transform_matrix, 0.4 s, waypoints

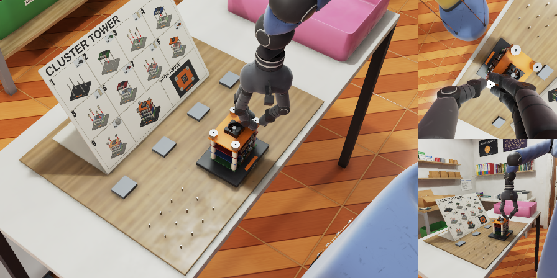R 527 -99 135, 2 4 -100, 62 78 4, 4, tips 0 -12 176, 15 12 179, -15 17 180. Camera -79 463 1088, 51 -35 -78, -57 -82 0
matrix: -0.785 0.620 0.022 0.527 0.620 0.784 0.039 -0.099 0.007 0.045 -0.999 0.135; gripper: 0.004; thumb: 0.000 -0.012 0.176; index: 0.015 0.012 0.179; middle: -0.015 0.017 0.180

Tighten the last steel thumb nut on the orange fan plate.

matrix: -0.911 0.413 0.017 0.531 0.413 0.910 0.041 -0.097 0.002 0.044 -0.999 0.145; gripper: 0.012; thumb: 0.000 -0.017 0.176; index: 0.015 0.017 0.178; middle: -0.015 0.022 0.179
